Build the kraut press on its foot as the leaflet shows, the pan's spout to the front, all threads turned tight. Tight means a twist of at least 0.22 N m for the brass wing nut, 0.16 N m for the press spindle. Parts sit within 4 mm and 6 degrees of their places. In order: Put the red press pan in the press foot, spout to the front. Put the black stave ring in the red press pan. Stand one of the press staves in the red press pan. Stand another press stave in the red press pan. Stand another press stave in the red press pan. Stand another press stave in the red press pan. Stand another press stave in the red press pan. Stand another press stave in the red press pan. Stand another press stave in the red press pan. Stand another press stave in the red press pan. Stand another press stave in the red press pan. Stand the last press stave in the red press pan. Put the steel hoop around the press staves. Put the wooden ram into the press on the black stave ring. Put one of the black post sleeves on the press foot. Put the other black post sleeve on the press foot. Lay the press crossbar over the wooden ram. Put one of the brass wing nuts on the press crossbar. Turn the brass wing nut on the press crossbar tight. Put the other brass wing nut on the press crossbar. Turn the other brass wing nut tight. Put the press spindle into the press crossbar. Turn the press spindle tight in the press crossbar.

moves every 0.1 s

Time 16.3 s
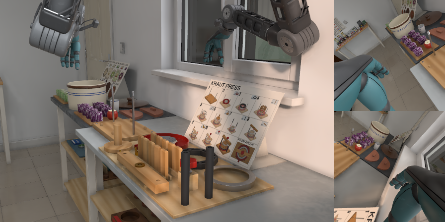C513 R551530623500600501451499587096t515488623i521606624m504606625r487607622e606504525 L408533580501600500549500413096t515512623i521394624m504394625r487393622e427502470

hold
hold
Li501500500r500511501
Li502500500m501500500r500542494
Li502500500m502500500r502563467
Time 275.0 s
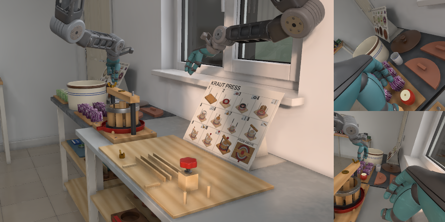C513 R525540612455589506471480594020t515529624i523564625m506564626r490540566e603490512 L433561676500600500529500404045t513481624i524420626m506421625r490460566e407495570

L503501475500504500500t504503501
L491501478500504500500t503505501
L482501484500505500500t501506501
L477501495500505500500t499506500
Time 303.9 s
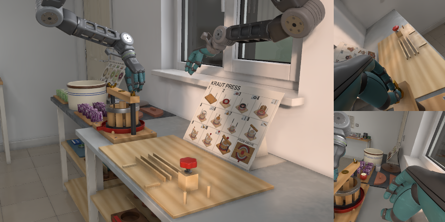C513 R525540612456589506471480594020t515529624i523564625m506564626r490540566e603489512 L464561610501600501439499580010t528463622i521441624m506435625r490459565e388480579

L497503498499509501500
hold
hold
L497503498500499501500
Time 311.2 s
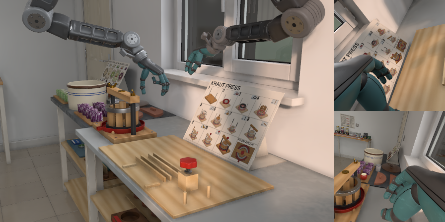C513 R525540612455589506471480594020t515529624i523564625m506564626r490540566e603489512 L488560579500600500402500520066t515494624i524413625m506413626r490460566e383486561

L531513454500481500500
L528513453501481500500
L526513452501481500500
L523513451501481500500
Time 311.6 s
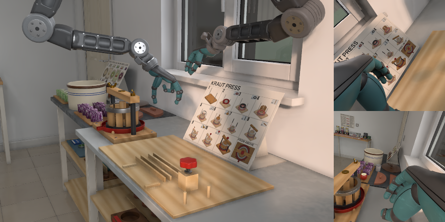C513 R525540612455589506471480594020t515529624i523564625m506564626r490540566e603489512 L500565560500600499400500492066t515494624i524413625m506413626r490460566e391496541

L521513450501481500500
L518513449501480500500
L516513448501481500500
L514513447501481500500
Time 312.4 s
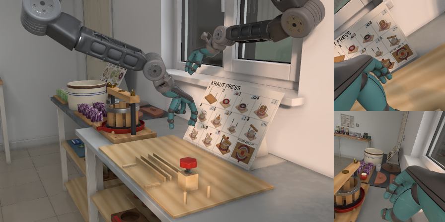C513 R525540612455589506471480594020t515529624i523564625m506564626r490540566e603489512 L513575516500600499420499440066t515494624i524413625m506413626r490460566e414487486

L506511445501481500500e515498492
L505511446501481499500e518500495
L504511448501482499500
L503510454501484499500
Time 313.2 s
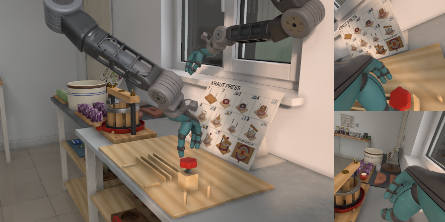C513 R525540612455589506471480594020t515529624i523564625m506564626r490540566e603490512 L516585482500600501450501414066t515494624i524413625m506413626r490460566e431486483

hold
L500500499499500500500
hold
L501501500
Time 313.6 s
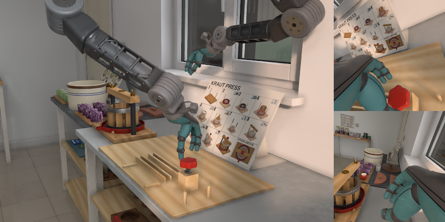C513 R525540612455589506471480594020t515529624i523564625m506564626r490540566e603489512 L516586482500600500450500413066t515494624i524413625m506413626r490460566e431487484

L501504501
L501508501e504507508
L501515501e508511514
L501519501t500494501i500506501m500505500e512512517
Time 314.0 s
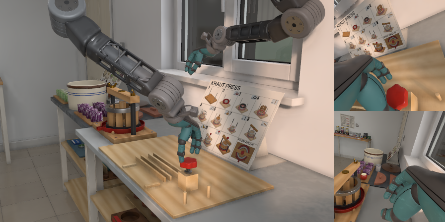C513 R525540612455589506471480594020t515529624i523564625m506564626r490540566e603490512 L517589482500600500450500413066t515494624i524413625m506413626r490460566e433490487

L500517500e511510515
L500512500499500500500t500495500i500505500m500505500e508507510
L500506500t500497500i500504500m500505500
L500502500t500497500i500505500m500505500
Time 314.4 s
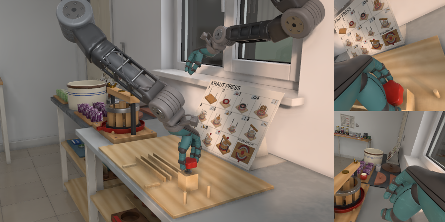C513 R525540612455589506471480594020t515529624i523564625m506564626r490540566e603490512 L517594482500600500450500413054t515488625i524419626m506419626r490460566e437493491

Lt500501500i500505500m500505500
Li500505500m501505500
Li500501500m501506500
Lt500495499i499502499m500502499r500500499
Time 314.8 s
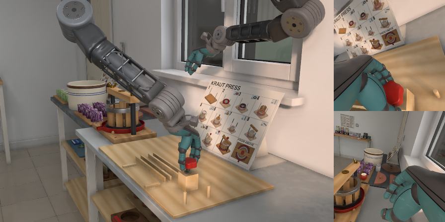C513 R525540612455589506471480594020t515529624i523564625m506564626r490540566e603490512 L517595482500600499450500413050t515490625i524424626m507425626r490460566e437493491

Lt501486499i499505499m500504498r500500497
Lt501479497i499509498m499507497
Lt501480497i499510498m500509497r500500497
Lt501479496i499512498m500511497r500500497
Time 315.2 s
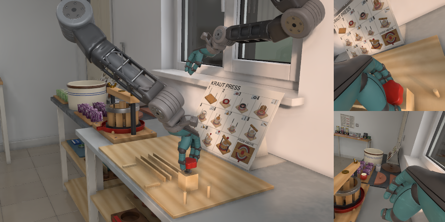C513 R525540612455589506471480594020t515529624i523564625m506564626r490540566e603490512 L517595482500600499450499414047t515486624i524425625m506424625r490459563e437493491

Lt501479497r500500497
Lr500500497
Lr500499497
L501500500
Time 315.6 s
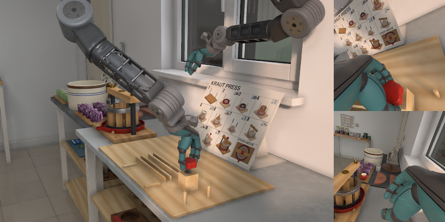C513 R525540612455589506471480594020t515529624i523564625m506564626r490540566e603490512 L517595482500600499450499414046t515487624i524425625m507425625r490459559e437493491

Lr500499497
hold
hold
L500491500r500499499e493501501
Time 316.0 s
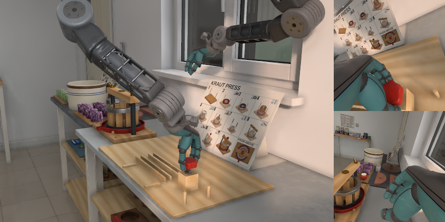C513 R525540612455589506471480594020t515529624i523564625m506564626r490540566e603490512 L517595482500600499450499414046t515487624i524425625m507425625r490458556e437493491

L500481500e485501500
L499468500e477497495
L498459502
L493463512
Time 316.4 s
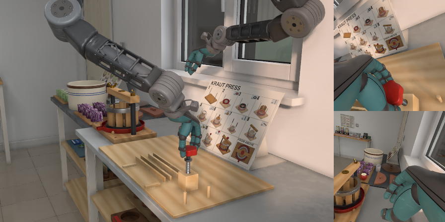C513 R525540612455589506471480594020t515529624i523564625m506564626r490540566e603489512 L517582482500600499450499414046t515487624i524425625m507425625r490457556e428491489

L486474525501499500500
L478482537
L474485543500499500500e462496506
L472487548e463495508
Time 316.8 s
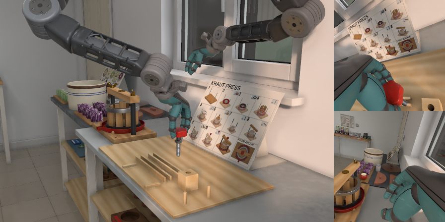C513 R525540612455589506471479594020t515529624i523564625m506564626r490540566e603489512 L508573496500600499451499413046t515487624i524425625m507425625r490457556e413490490

L473487549500499500500
L472487549501499500500
L472487548501499500500
L473487548
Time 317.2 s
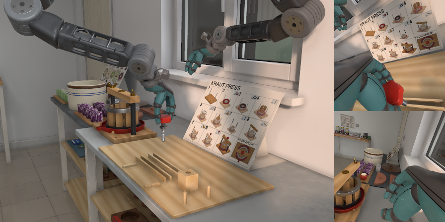C513 R525540612455589506471479594020t515529624i523564625m506564626r490540566e603489512 L496568516500600499452499413046t515487624i524425625m507425625r490457556e398487496

L473486549500499500500t503478497m499510498
L473486549
L473487549e474496525
L474487549501499500500e475496527
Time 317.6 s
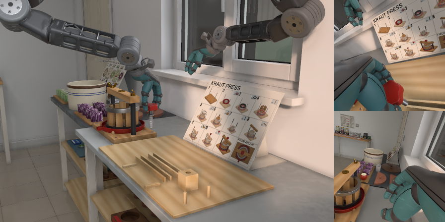C513 R525540612455589506471479594020t515529624i523564625m506564626r490540566e603490512 L485562537500600499452499412046t516487625i524425625m506425625r490457556e386485505

L474486550501498500500e476494528
L474486549e478492529
L474487549500499501500e478491530
L474487549
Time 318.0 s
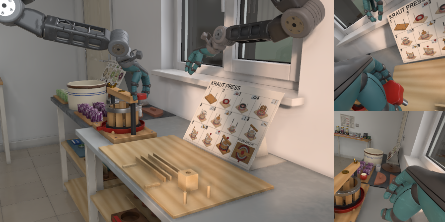C513 R525540612455589506471479594020t515529624i523564625m506564626r490540566e603490512 L474557557500600499454499411046t516487625i524425625m506425625r490457556e376482517

L475486550500499500500t500479496
L475486550
L476486550501499500500
L476486551
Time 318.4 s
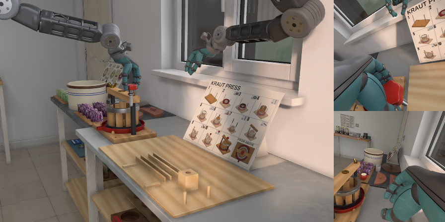C513 R525540612455589506471479594020t515529624i523564625m506564626r490540566e603490512 L463551578500600500455500411046t515487624i524425625m506425625r490457556e368477530

L477486551500499500500
L478486552e489483532
L481487552500499500500e492485531
L483487553
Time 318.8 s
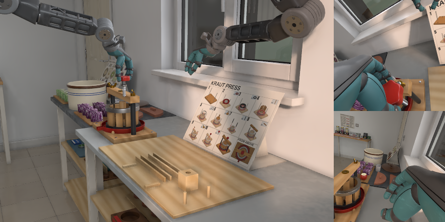C513 R525540612455589506471479594020t515529624i523564625m506564626r490540566e603489512 L454546600500600499456499410046t515487624i524425625m506425625r490457556e363470543

L484487554500499500500
L486489555
L489490555501499500500
L492492550501499500500
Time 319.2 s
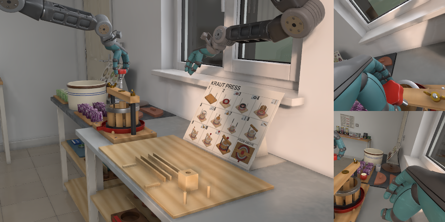C513 R525540612455589506471479594020t515529624i523564625m506564626r490540566e603490512 L448542623500600500457500410046t515487624i524425625m506425625r490457556e364468553

L493495543500499500500
L496502529
L498508515
L500508504
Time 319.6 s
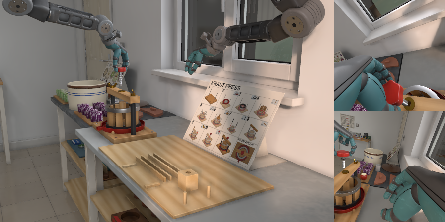C513 R525540612455589506471480594020t515529624i523564625m506564626r490540566e603490512 L446542636500600499457499410046t515487624i524425625m506425625r490457556e367470558

hold
hold
hold
hold
L501501501
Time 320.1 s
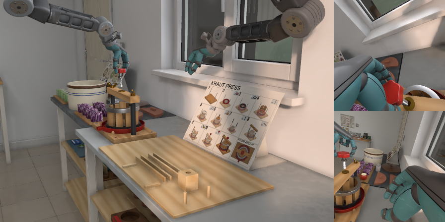C513 R525540612455589506471480594020t515529624i523564625m506564626r490540566e603489512 L446543636500600500457500410046t515487624i524425625m506425625r490457556e367471558

L502502502
L502504501
L501505500
L501506500
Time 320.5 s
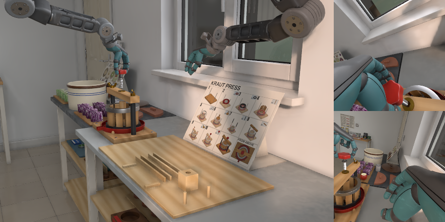C513 R525540612455589506471480594020t515529624i523564625m506564626r490540566e603489512 L446545636500600500457500410046t515487624i524425625m506425625r490457556e368472558

L500506500
L500505500
L499505500
L500505501
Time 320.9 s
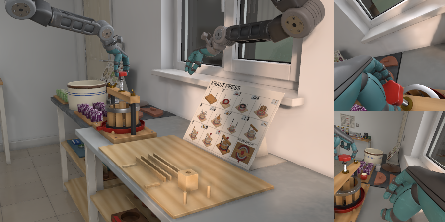C513 R525540612455589506471480594020t515529624i523564625m506564626r490540566e603489512 L446547637500600500457500410046t515487624i524425625m506425625r490457556e369473558

L500506500
L500505500
L500505500
L500505501
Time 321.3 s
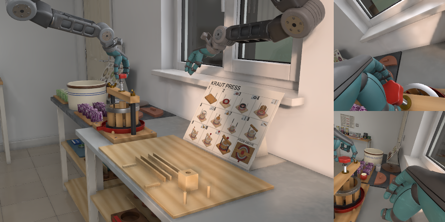C513 R525540612455589506471480594020t515529624i523564625m506564626r490540566e603489512 L446550637500600500457500410046t515487624i524425625m506425625r490457556e370474558

L500506500
L500505500
L500505500
L500505500
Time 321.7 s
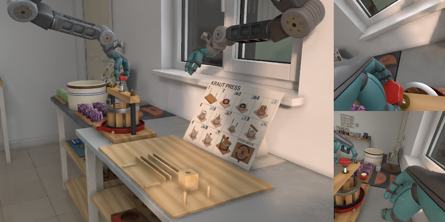C513 R525540612455589506471480594020t515529624i523564625m506564626r490540566e603489512 L446552637500600500457500410046t515487624i524425625m506425625r490457556e371476558

L500505500
L500505500
L500504500
L500499500
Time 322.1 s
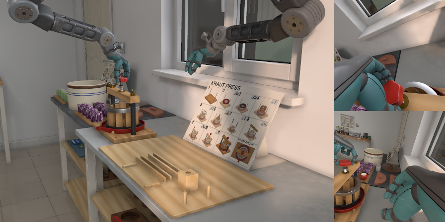C513 R525540612455589506471480594020t515529624i523564625m506564626r490540566e603489512 L447554637500600500457500410046t515487624i524425625m506425625r490457556e372477558

L499499500
L499500500
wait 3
Lt500481497i499510498m500509497
Lt500491499i500504499m500504499
Lt500501500i500499500m500499500
L499500500t500503500i500498500m500498500
Lt500504500i500496500m500496500
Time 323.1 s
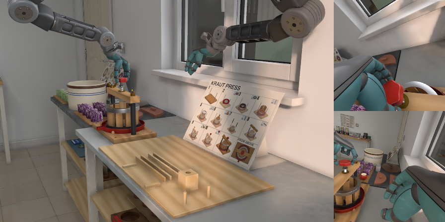C513 R525540612455589506471480594020t515529624i523564625m506564626r490540566e603489512 L446554637500600500457500410051t515489624i524423625m506423626r490457556e371476558

Lt500505500i500493500m500492500r500501503
Lt500501500m500494500r500501505
Lt500499500r500501506
Lt500501500i500497500m500498500r500501506
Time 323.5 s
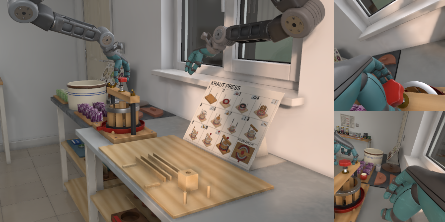C513 R525540612455589506471480594020t515529624i523564625m506564626r490540566e603489512 L446554637500600500457500410059t515491624i524416625m506416626r490459561e371476558

L500499507i500497500m500497500r500501505
L499498516
L497498521
L496499522
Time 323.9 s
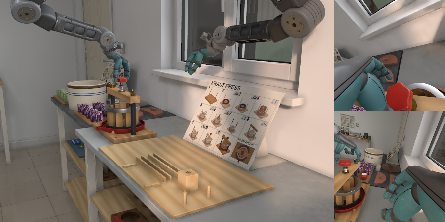C513 R525540612455589506471480594020t515529624i523564625m506564626r490540566e603489512 L445554642500600499457499410070t514499624i524414625m506414625r490459565e373477560

L502499523t500493501r500500501
L511499523t502491501
L521499515t505489501
L527500506t509489501
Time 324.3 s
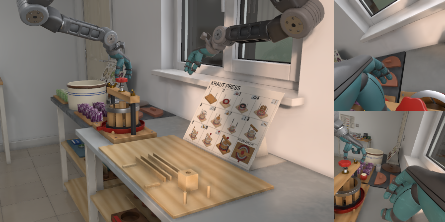C513 R525540612455589506471479594020t515529624i523564625m506564626r490540566e603490512 L448553651499600500457500410062t505491624i524414625m506414625r490459566e377479565

L527502492t512493501
L523503480t515500501
L510505472t513508501
L497506471t509515501
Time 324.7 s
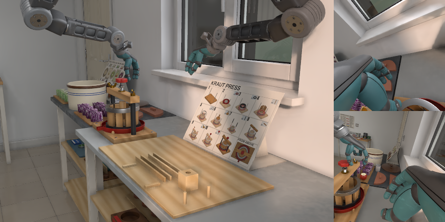C513 R525540612456589506471480594020t515529624i523564625m506564626r490540566e603489512 L456553644501600500457500410050t523479624i524414625m506414625r490459566e380482564

L483506478t502517500
L475504488t497517500
L474501502t496512500
L478500514t494506500
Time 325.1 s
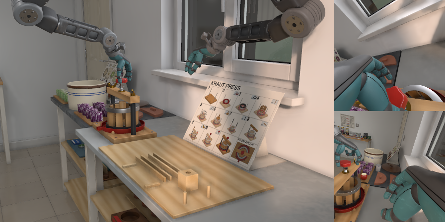C513 R525540612455589506471480594020t515529624i523564625m506564626r490540566e603489512 L447555641500600499458499409073t527502624i524414625m506414625r490459566e374479560

L488500521t492500500
L498499525t491494500
L512499523501500500500t490489500
L524499517t495487500
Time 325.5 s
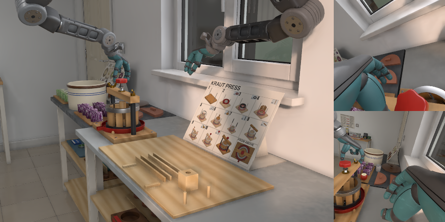C513 R524540612455589506471479594020t515529624i523564625m506564626r490540566e603490512 L446555650499600500457499410070t506499623i524414625m506414625r490459566e376479564

L529500503t502489500
L528501489t509492501
L520502478t512498502
L509505470t515507503
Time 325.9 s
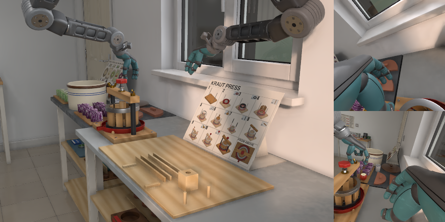C513 R525540612456589506471479594020t515529624i523564625m506564626r490540566e603489512 L456553647500600501456501410046t509474622i524414625m506414625r490459566e381483565

L493507471t512516503e487495486
L480508476t508523502
L472508489t499524501
L471505503t492520499
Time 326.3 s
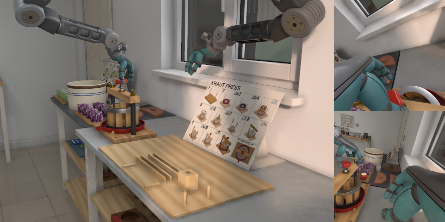C513 R525540612455589506471480594020t515529624i523564625m506564626r490540566e603489512 L449556640500600499458499409069t526498624i524414625m506414625r490459566e375480560

L480500517t490509499
L490500524
L503500524t492496500
L515499521t495491501
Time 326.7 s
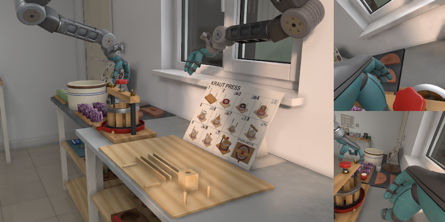C513 R525540612455589506471479594020t515529624i523564625m506564626r490540566e603489512 L445556648499600499457499410076t510505623i524414625m506414625r490459566e376478564

L525499511t500489501
L529500499t507489501
L526501486t514491502
L520503475t516497502
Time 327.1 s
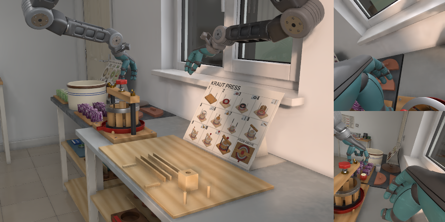C513 R525540613455589506471479594020t515529624i523564625m506564626r490540566e603489512 L454555649500600501456501410050t505479622i524414625m506414625r490459566e381482566

L505506469t516507502
L489507470t514517502
L476508481t507522501
L471507494t498523500
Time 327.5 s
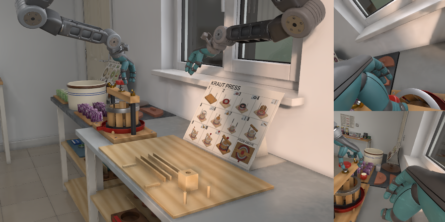C513 R525540612455589506471480594020t515529624i523564625m506564626r490540566e603489512 L451556640500600499458499409064t529493624i524414625m506414625r490459566e377481561

L475502509t496515499
L482500519t494506500
L495500523t492499501
L506499525t491493501
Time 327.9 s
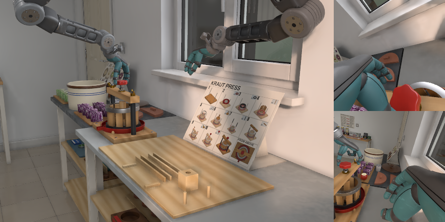C513 R524540612455589506471480594020t515529624i523564625m506564626r490540566e603489512 L444557646499600499457498410079t518508623i524414625m506414625r490459566e375478562

L519499519t492488501
L528500509t500486501
L530501495t507488501
L526501483t514491501
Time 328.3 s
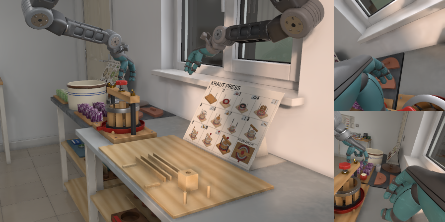C513 R525540613455589506471479594020t515529624i523564625m506564626r490540566e603489512 L453556651499600501456500410055t502484622i524414625m506414625r490459566e381482566

L515504472t515499501
L501507468t515510502
L487508473t511519502e485494485
L478508480t504523502
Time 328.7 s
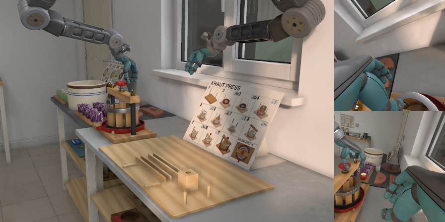C513 R525540612456589506471480594020t515529624i523564625m506564626r490540566e603489512 L454557640500600500457500410056t527485623i524414625m506414625r490459566e379482561

L477506490t497522501
L482501499t493513500
L489500497t493504500
L492501492t493495500
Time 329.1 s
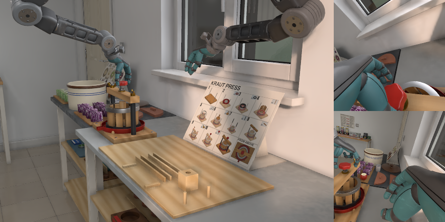C513 R525540612455589506471480594020t515529624i523564625m506564626r490540566e603490512 L447558638500600500458500409072t519501624i524414625m506414625r490459566e374479559

L496501492t495492500
L498500496
hold
hold
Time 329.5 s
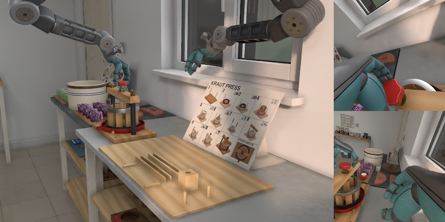C513 R525540612455589506471480594020t515529624i523564625m506564626r490540566e603489512 L446558636500600500457500409065t515493624i524414625m506414625r490459566e372478557

L495499503
L491499508
L496499515
L504499521
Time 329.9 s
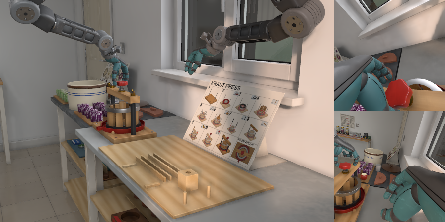C513 R525540612455589506471479594020t515529624i523564625m506564626r490540566e603490512 L444557641500600500457500409065t515494624i524414625m506414625r490459566e372477559

L506500522500500499500
L504500521t501496501
L511499520t503492501
L519499516t506491501
